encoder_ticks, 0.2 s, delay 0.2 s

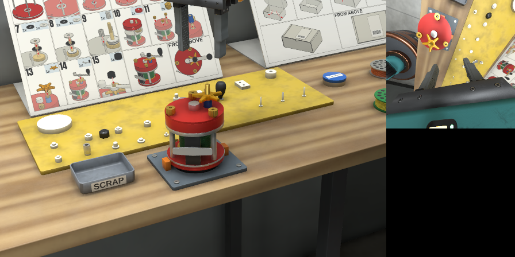R joints -23 2 98 0 80 100, 629 239 180, 0 0 -100, 97 22 0, 60. Base. Camera -62 898 515, 66 -60 -45, -69 -73 -3
1788,2069,3159,2047,2961,3186,60,0,0,2048

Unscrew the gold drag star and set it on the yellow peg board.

1730,2041,3205,2046,2944,3773,60,0,0,2048
